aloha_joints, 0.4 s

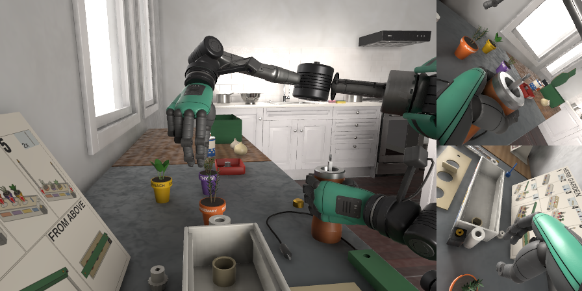R joints 112 40 -88 66 120 -71 -46, 643 -153 177, 2 4 -100, 33 94 5, 39, tips 15 20 124, 24 74 126, 6 74 126, -10 40 66, -21 39 60. L joints 22 15 -46 120 49 -29 61, 381 -182 106, -26 -97 -4, -97 26 0, 9, tips 16 -33 122, 21 -62 124, 4 -53 123, -12 -59 122, -27 -64 109. Torso joints 164. Base. Camera 681 354 299, -14 -97 -20, -99 14 -1
[0.381, 0.270, -0.805, 2.101, 0.856, -0.515, 1.067, 0.10, 0.016, -0.033, 0.122, 0.021, -0.062, 0.124, 0.004, -0.053, 0.123, -0.012, -0.059, 0.122, -0.027, -0.064, 0.109, 1.949, 0.690, -1.528, 1.152, 2.103, -1.236, -0.807, 0.41, 0.015, 0.020, 0.124, 0.024, 0.074, 0.126, 0.006, 0.074, 0.126, -0.010, 0.040, 0.066, -0.021, 0.039, 0.060, 0.164, 0.000, 0.000, 0.000]

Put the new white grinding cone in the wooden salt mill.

[0.354, 0.226, -0.881, 2.111, 0.819, -0.537, 1.062, 0.00, 0.016, -0.050, 0.117, 0.022, -0.056, 0.123, 0.004, -0.053, 0.123, -0.012, -0.059, 0.122, -0.028, -0.060, 0.108, 1.949, 0.688, -1.528, 1.149, 2.103, -1.236, -0.807, 0.41, 0.015, 0.020, 0.124, 0.024, 0.074, 0.126, 0.006, 0.075, 0.126, -0.010, 0.040, 0.066, -0.021, 0.039, 0.060, 0.164, 0.024, 0.001, 0.069]
